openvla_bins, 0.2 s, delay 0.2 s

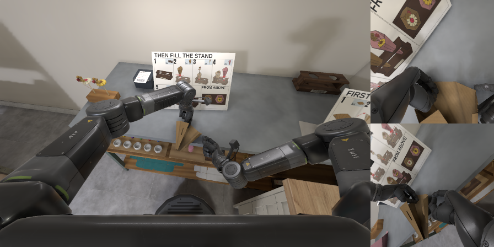R 58 94 649, -85 -24 46, 51 -20 84, 0, tips 32 78 95, 29 110 121, 5 40 64, -10 37 58, -22 38 54. L 8 12 744, -15 91 38, -24 34 -91, 0, tips 14 -37 120, 23 -44 122, 4 -43 121, -10 -44 55, -22 -42 50. Base. Head 0 54. Camera 620, 0 -59 -81

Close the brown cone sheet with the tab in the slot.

117 122 132 128 128 128 0 128 128 128 128 128 128 128 128 128 128 128 128 128 128 128 128 128 128 128 128 128 0 130 118 125 126 133 126 128 133 125 128 129 130 128 128 130 128 128 128 128 128
